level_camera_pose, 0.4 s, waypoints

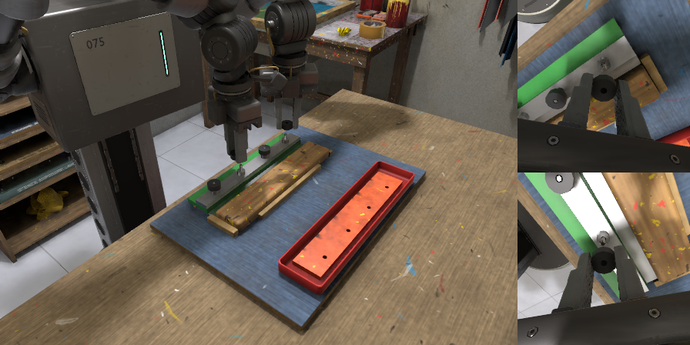R -49 416 635, 0 100 0, 54 0 -84, 23. L 53 415 746, 0 100 0, 100 0 5, 24. Camera 507, -1 59 81, 100 2 0
R488604409500600500554500416023 L513604437500600500600500505024

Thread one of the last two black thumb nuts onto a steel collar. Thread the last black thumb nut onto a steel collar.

R488605409500600500554500416000 L513605437500600500600500504000
